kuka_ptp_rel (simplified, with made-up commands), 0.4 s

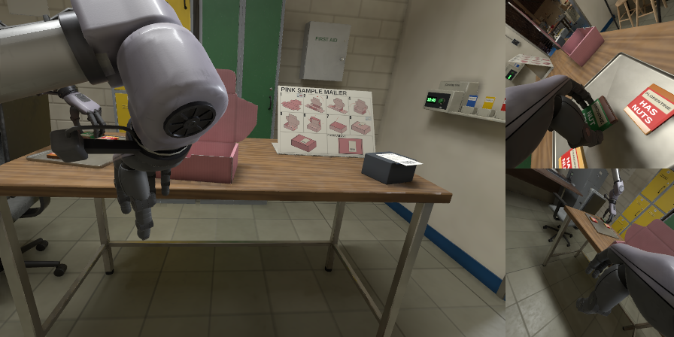R joints 16 2 92 48 -109 -84, 445 -155 901, -2 12 -99, -16 98 12, 50, tips 15 15 124, 23 79 126, 5 79 126, -14 80 121, -35 80 109. L joints -32 70 88 110 -30 -70, 323 576 867, 6 9 -99, -80 60 0, 52, tips 15 -13 124, 24 -80 125, 5 -81 125, -12 -42 58, -27 -39 53. Torso joints 561. Base. Camera 440 -514 1097, 43 84 -33, 90 -43 6

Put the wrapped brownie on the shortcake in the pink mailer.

R: PTP_REL {A1 0.00, A2 -0.07, A3 0.00, A4 -0.05, A5 0.01, A6 0.00}
R: GRIP(49.9)
L: PTP_REL {A1 0.27, A2 -6.21, A3 15.17, A4 -38.02, A5 0.32, A6 38.05}
L: GRIP(37.3)
